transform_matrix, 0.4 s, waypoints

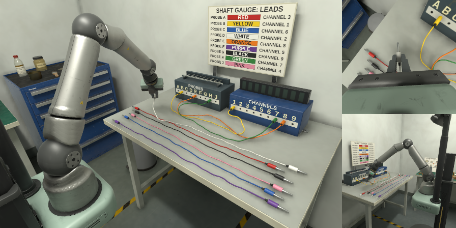R 621 249 94, 38 33 -86, 66 -75 0, 12. Base. Camera -68 -597 557, 60 64 -47, 70 -71 -7
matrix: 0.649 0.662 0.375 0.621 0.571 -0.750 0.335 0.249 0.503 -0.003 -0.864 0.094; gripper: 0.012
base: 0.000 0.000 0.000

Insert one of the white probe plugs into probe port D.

matrix: 0.840 0.233 0.489 0.644 0.201 -0.973 0.118 0.195 0.503 -0.001 -0.864 0.089; gripper: 0.000
